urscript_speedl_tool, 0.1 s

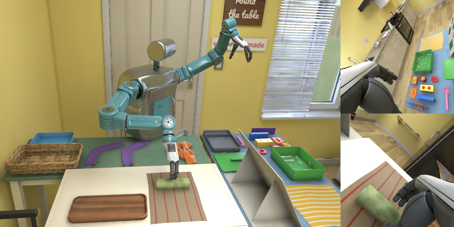R 44 709 1026, 1 100 -1, 13 -1 -99, 47, tips 15 16 124, 21 77 126, 4 78 125. L 443 304 1682, 0 100 0, -81 0 58, 96, tips 15 12 123, 21 -106 124, 4 -106 125. Base. Camera 780, 2 38 92, 100 -5 0

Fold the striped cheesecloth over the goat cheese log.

speedl(in_tool([0.004, -0.145, 0.032, 0.00, 0.00, 0.00]), a=5) # right
rq_move(150) # right
set_thumb([0.000, 0.011, 0.000]) # right
set_index([0.000, -0.009, 0.000]) # right
set_middle([0.000, -0.011, 0.000]) # right
speedl(in_tool([0.000, 0.000, 0.000, 0.00, 0.00, 0.00]), a=5) # left
rq_move(0) # left
set_thumb([0.000, 0.000, 0.000]) # left
set_index([0.000, 0.000, 0.000]) # left
set_middle([0.000, 0.000, 0.000]) # left
set_base([0.000, 0.000, 0.00])
